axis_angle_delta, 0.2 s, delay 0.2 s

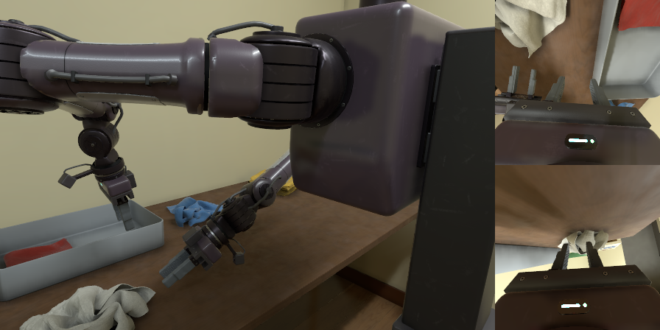R 373 222 853, 24 79 -57, -94 34 7, 33. L 519 248 947, 5 -21 -98, 99 -9 7, 49. Base. Camera -203 531 1271, 70 -67 -25, -68 -73 2

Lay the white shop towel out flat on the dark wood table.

right position: -0.1 0.2 -0.1; rotation: -0.15 -0.76 0.63 5.0; gripper: 3.0
left position: 0.0 0.0 0.0; rotation: -0.04 1.00 -0.02 0.1
base: 0.0 0.0 0.0
